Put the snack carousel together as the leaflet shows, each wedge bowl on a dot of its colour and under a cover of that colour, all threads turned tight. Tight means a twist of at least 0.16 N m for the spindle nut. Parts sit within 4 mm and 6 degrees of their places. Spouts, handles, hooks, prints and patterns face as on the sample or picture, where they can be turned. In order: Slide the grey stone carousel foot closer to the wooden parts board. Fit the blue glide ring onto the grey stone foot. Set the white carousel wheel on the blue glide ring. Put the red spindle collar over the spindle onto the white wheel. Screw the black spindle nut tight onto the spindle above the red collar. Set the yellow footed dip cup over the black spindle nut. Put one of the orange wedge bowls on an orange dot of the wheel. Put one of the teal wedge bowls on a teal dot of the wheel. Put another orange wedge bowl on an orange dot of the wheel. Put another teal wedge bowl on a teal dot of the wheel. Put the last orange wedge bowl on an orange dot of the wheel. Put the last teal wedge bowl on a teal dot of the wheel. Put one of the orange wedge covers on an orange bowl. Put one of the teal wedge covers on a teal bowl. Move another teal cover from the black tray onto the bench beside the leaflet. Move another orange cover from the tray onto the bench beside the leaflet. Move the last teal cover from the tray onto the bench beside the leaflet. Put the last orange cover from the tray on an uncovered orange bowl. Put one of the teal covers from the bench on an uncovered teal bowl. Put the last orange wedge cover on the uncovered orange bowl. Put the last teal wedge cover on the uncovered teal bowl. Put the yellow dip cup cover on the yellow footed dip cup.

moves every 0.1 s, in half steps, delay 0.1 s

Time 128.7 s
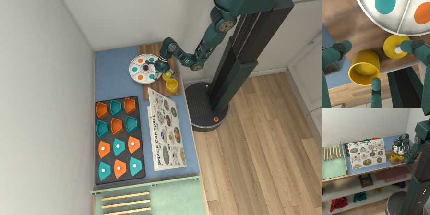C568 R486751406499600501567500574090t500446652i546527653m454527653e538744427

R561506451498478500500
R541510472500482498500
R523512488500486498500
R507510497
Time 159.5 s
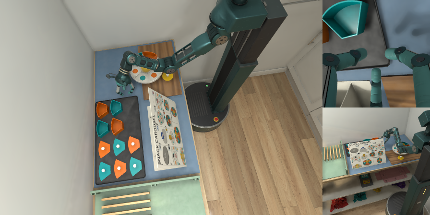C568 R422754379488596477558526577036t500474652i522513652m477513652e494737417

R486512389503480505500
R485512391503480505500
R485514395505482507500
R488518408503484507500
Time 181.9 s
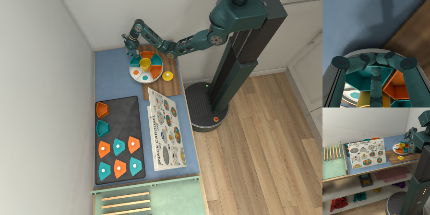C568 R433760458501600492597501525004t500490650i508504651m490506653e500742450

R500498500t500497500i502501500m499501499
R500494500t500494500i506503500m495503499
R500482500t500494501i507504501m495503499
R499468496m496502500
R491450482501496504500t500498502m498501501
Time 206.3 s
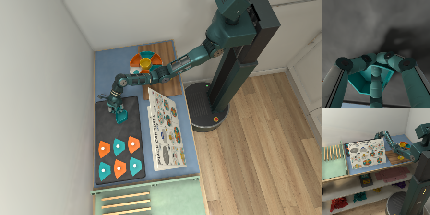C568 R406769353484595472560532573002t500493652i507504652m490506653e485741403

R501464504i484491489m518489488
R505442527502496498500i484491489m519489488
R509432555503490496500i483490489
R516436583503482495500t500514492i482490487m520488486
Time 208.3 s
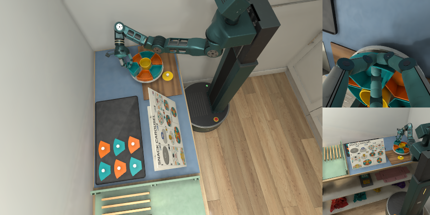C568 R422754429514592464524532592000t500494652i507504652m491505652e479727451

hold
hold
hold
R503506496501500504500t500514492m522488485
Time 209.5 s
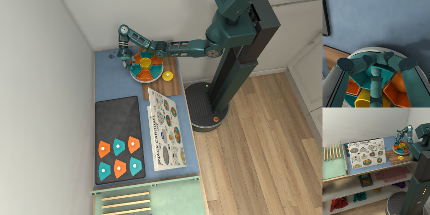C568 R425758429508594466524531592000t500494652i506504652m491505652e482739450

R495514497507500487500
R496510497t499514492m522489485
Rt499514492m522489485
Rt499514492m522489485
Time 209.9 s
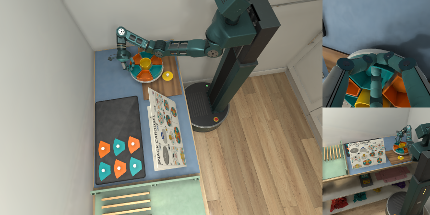C568 R424760429515594470526526593000t500494652i506504651m491505652e480735449

Rt499514492m522489485
Rt500511494i486492490m517491489
Rt500504498i495497497m506497497
R500502500t500499500i501500500m499500500
Rt500499500
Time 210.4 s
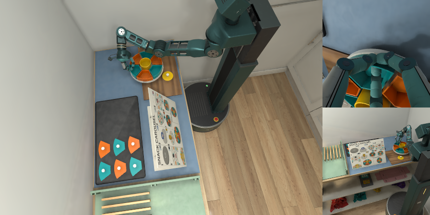C568 R424760429514594470526526593001t500494652i507504652m490506653e480735449

Rt500498500i501501500m499501500
R500498500t500498500i502501500m499501500
R500494498t500493500i505503500m496502500
R501482496501500496500t500490500i507504500m494504499
R500470490501500494500t500493500m495503499
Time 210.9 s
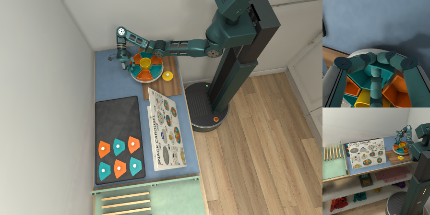C568 R424760429514594470526526593008t500489652i510506652m487507653e480735449

R499456463501500494500m499501500
R499450433501498496500t500497500i503502500m499501500
R498456408500498500500t500494500i505503500m496502500
R501470396
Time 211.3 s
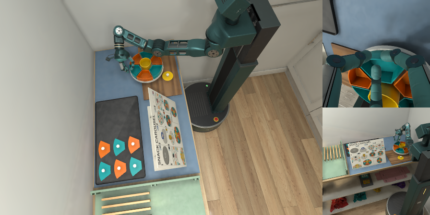C568 R424752421518594470526525593021t500482652i516509652m483510652e478729445

R502484390497500505500
R500492390496498507500
R500500390496498507500
R502500388496500507500
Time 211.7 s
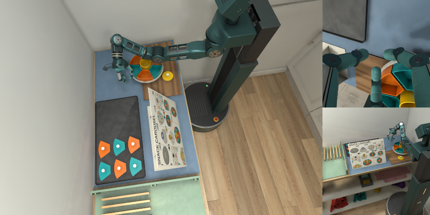C568 R424748399515594469524526593030t500476652i520511652m479512652e477730432

R504504389494500509500
R504506389492498509500
R504510391490500508500
R506512391488500510500
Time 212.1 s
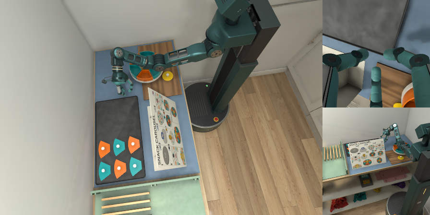C568 R424748375511594466522531593031t500476652i520512652m479512652e478734419

R508514391484500509500
R508516391482500511500
R507520393478502510500
R507522393476502509500
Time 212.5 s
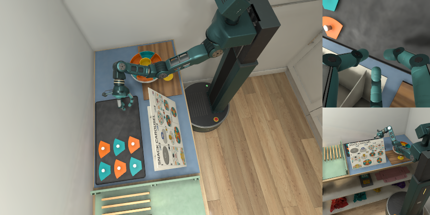C568 R426751352505590457520541589031t500476652i520512652m479512652e482738408

R507524395472500509500
R509526396469500510500
R509530396469500510500
R506530399470500508500
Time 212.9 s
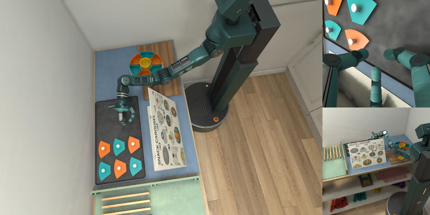C568 R427756330499580440517559579031t500476652i520512652m479512652e487745401

R505532413474500507500
R504532431478502506500
R503528458485502505500
R500522480491500502500
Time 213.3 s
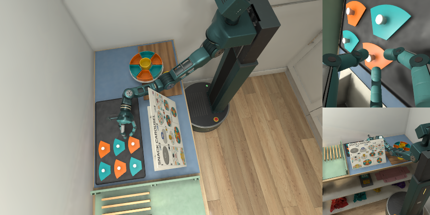C568 R428762311495568427514573567031t500476652i520512652m479512652e491747395

R499512494
hold
hold
hold
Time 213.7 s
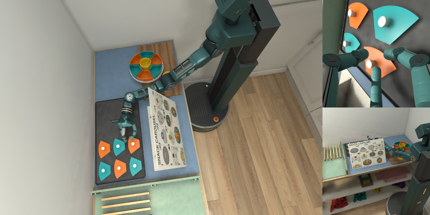C568 R428765308494565424513576564031t500476652i520512652m479512652e492747394

R500510500
R500520500500500502500
R500526500
R500524500
R500518500
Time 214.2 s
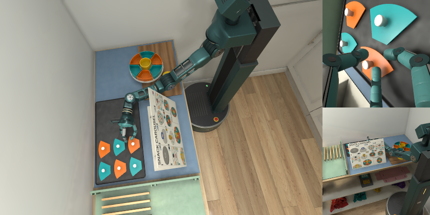C568 R428768308494565424512576564031t500476652i520512652m479512652e492748394

R500512502
R500508510504500501500
R495506524512500500500
R492504539520500500500
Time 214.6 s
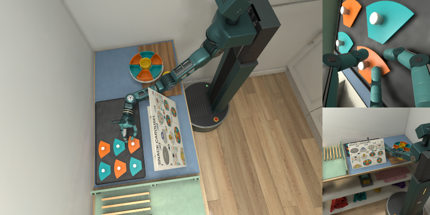C568 R428771308494565425512576564029t500476652i520512652m481511651e492748394

R490502551526500501500m497502502
R488502557528500502500
R488504559528500502500m496502502
R488504559528502502500m495503502
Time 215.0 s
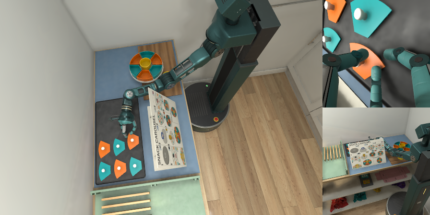C568 R427771318493576436511565576029t500476652i520512652m482510651e491749397

R488504559530502502500
R488498557528500502500m499501500
R489496555528500502500m501499500
R489498553528500502500
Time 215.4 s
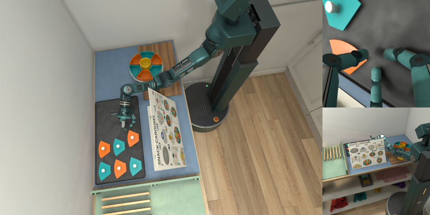C568 R424771330492588452511548587032t500476652i520512652m478513653e489747399

R490498549524500501500
R492500537518500502500
R497502524512500500500
R500500510
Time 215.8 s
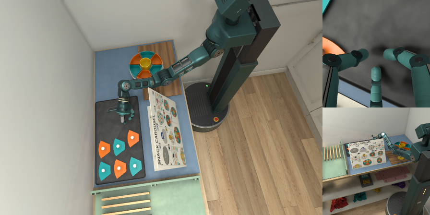C568 R422772341491594468511533594031t500476652i520512652m479512653e487744400

R500498502502500500500
hold
hold
R500486498
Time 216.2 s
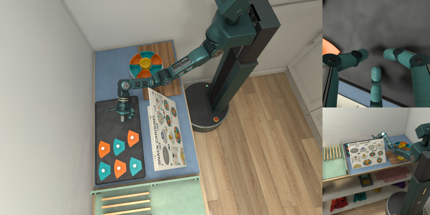C568 R422772342490595470511530595031t500476652i520512652m479512653e487743400

R503474495498498500500
R512470472488494500500
R523476448476490499500
R530486433469486500500
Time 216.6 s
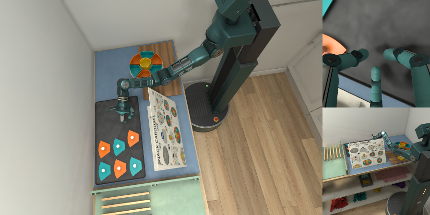C568 R423767340491594467509534594031t500476652i520512652m479512653e487742399

R531494427468486498500
R531498427466486497500
R531502429466486497500
R528504434470486496500
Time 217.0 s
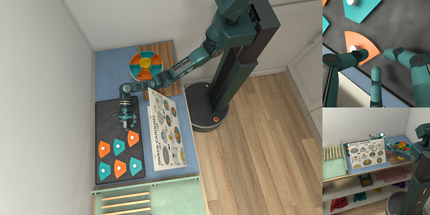C568 R429765324496584446501554584031t500476652i520512652m479512653e489745397

R522502443475490495500
R516500460480494496500
R511504476488496498500
hold
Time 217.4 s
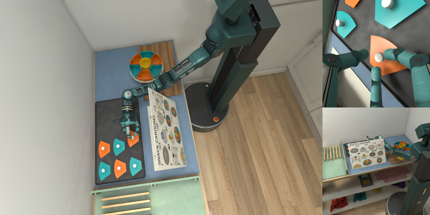C568 R434765312503573432496568573031t500476652i520512652m479512653e490744394

hold
hold
hold
R500510500
R500518500
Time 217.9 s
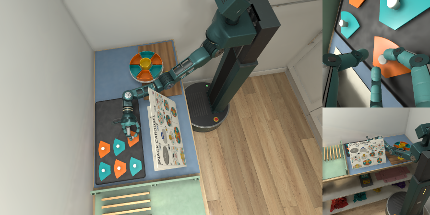C568 R435765311504571430496570571031t500476652i520512652m479512653e490744394

R500524500498500500500
R500520500
R500518502
R500512500
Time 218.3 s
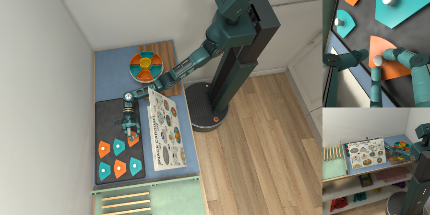C568 R435770311504571430496571571031t500476652i520512652m479512653e490745394

R500510502
Rm499501500
R498508500i501501501
hold
Rm497502501
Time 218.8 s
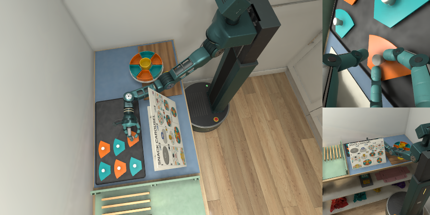C568 R435770311504570429496571570028t500476652i519511652m481511652e490745394

R500506502502500500500i503502502
R498504510508500502500
R498504522516500501500m496502502
R495504536524498501500i504502502
R493504545528498502500
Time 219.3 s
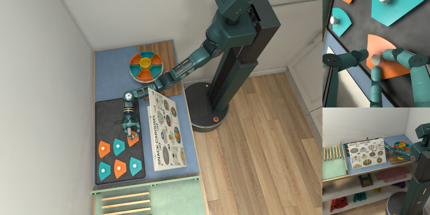C568 R435770313503574433495567574029t500476652i519511652m480511652e490745394

R492506549531500500500i504502501
R494506548531500500500m496502501
R494506538524498501500i504502501
R497506526516498501500
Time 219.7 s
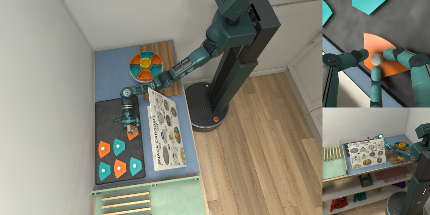C568 R434770322503586449494551586030t500476652i520511652m480511652e489743395

R497508514510500500500i504502501
R499508506
Rm496502502
hold
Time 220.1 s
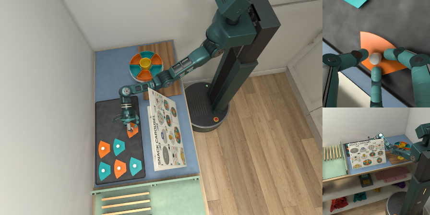C568 R433770326503589455493545589031t500476652i521512652m479512652e488741395

hold
R498508498t500505500i497498501m502499501
R499508494m503498500
Rt500505500i496498500m504498500
Rt500499500i495497500m504498500
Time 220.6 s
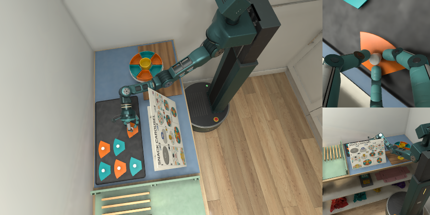C568 R433770325503589455493545589024t500480653i518510652m482510652e488741395

Rt500499500m504498500
R500506498i496498500m503498500
Ri501500500m503498500
Rt500503499i498499499m501499499
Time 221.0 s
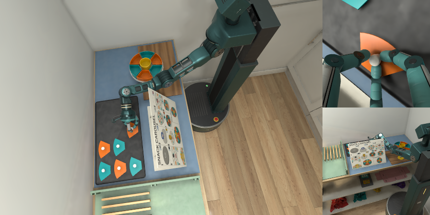C568 R433771325503589455493545589019t500479653i514508652m486508652e488741395

Rt500506498i494496497m505497497
Rt500509496i490494495m509495495
R500502500i489494495m510494495
R500488502
R498470510
R492446537500500498500
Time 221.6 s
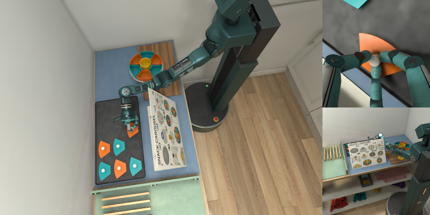C568 R433770325503590456493544589016t500482652i513507652m487508651e488740395

R486436567501502494500
R482440590502504492500
R480452600502504490500
R480462606502504490500
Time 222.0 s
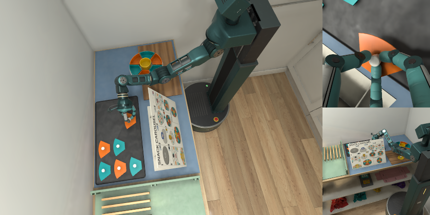C568 R430758340506590456497544590016t500482652i513507652m487508651e484738401

R480466606504504493500
R482472609504504493500
R484474609504506493500
R485478611502506492500
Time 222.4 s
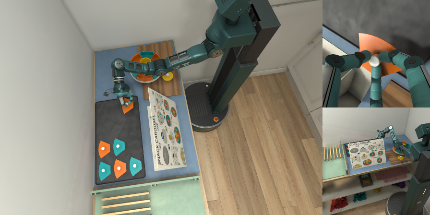C568 R426751363509590458502542591016t500482652i513507652m487508651e480735413

R485480611501508494500
R487482612501510496500
R491484613501510496500
R493486613501512496500
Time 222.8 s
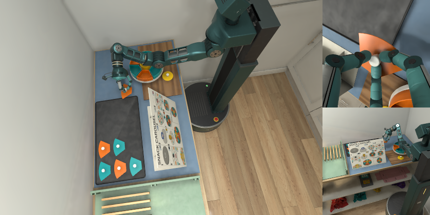C568 R423747386510590458510542590016t500482652i513507652m487508651e478733426

R495488613500514498500i489495494
R498490612500516500500
R502490613500518500500i489495494m509495495
R505492613502520502500i489495494
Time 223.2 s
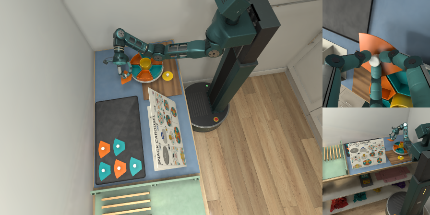C568 R422745410506590456520542589016t500482652i513507652m487508651e478733440

R512492613501522504500i489495494
R518492610500526508500i489496494
R527494608502530513500i489496495
R534500595505530515500i489496495
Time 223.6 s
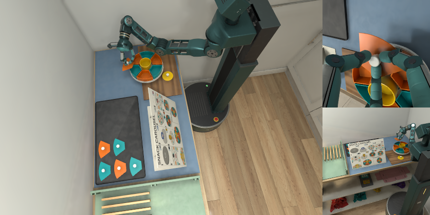C568 R425743433494590457533543584016t500482652i513507652m487508651e483738455

R537504577505530517500i489496495
R539516551507530518500i489496494
R539528528507528516500i489496494
R529530510504518511500i489496494
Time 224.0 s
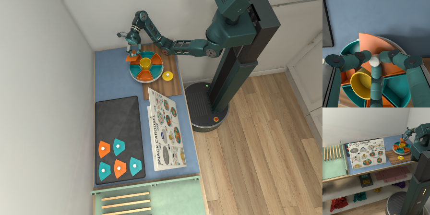C568 R432745448474589464545545577016t500482652i513507652m487508651e492750464

R516524501501508506500i489496495
R507514497i489496495
Ri489496495
R500500500500500498500i489496494
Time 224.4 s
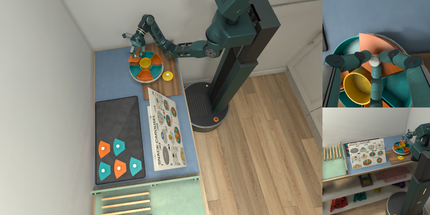C568 R435749449468588466548546575016t500482652i513507652m487508651e497759463

R500500500i489496494
Ri489496494
Ri489496495
R500506498502502500500i489496495
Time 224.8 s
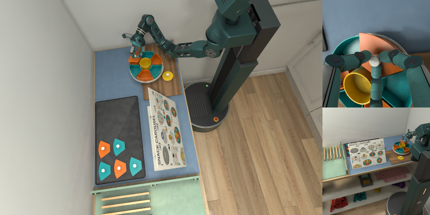C568 R435749449468589467549545575016t500482652i513507651m487508651e497759463

R503512496504504501500i489496495
R505514497504504501500i488496495
R504510499504504501500i488496494
R505506497i488496494
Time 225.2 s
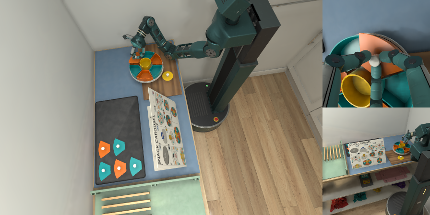C568 R436751448467589469550544575016t500482652i513507652m487508651e498761462

R507504495i488496494
R505504497499500496500i488496494
R500504500497500493500i488497494
R498506502494500491500i488497494
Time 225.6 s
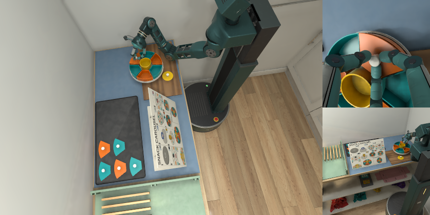C568 R437753448468590470551543574016t500482652i513507652m487508651e499762461

R495506503492500488500i488497494
R498504502i488497494
Ri488497494
Ri488497494
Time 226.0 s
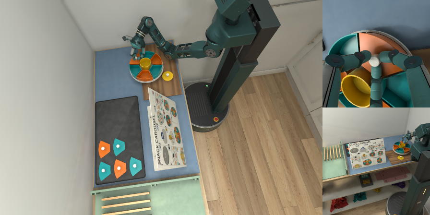C568 R436754448474590466554543573015t500482652i513507651m487508651e498760462

R500500500i488497494
Rt500505498i491498496m507496497
Rt500502499i497499499m502499499
R498502500t500499500i501500500m499500500
Rt500499500m499501500
Rt500498500i502501500m498501500
R500500500t500498500i502501500m498501500
R502496502i502501500m498501500
R503484505t500500499i502501500m498501500
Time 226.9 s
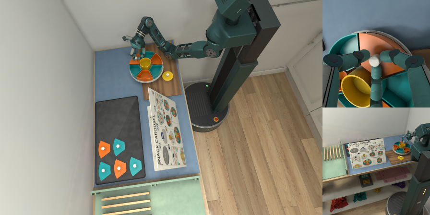C568 R436754448474590466554543573020t500479652i514508651m485508651e498760462

R501466504498498498500t500501500i503502501m497501501
R490442490498494491500t500500501i503502501
R473424470497488487500t500498501i504502501m496502501
R457426442497486485500
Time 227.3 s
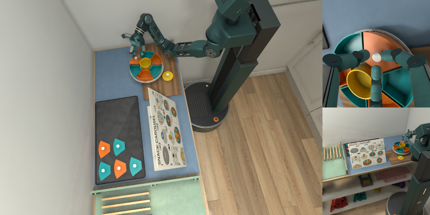C568 R436747448477591465554542573024t500479652i517510652m483510652e494755463

R449440422497486485500t500498500i502501500
R450460406496488489500
R453472401495492493500
R458482396496494497500
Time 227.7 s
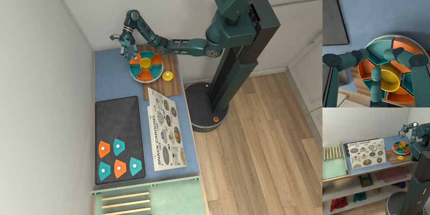C568 R427734433490592461550538577030t500476653i520511652m480512652e483737456

R464490395496496501500
R467498391497498504500
R469500390497498505500
R474502389497498505500
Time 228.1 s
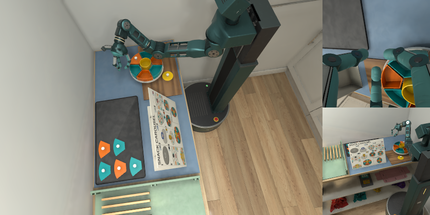C568 R419732411493591458548540578030t500476653i520512652m480512652e478733442

R477506391494500507500
R480510390494500507500
R482514390494500507500
R484518389494502509500
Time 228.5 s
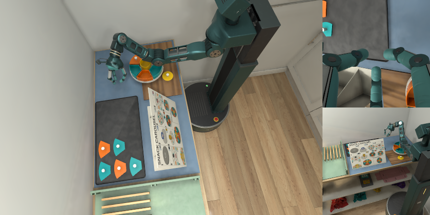C568 R413733387490589456546544577030t500476653i520512652m480512652e477732428

R486522389492502511500
R490526390490502510500
R493528393487504512500
R495532393485504513500
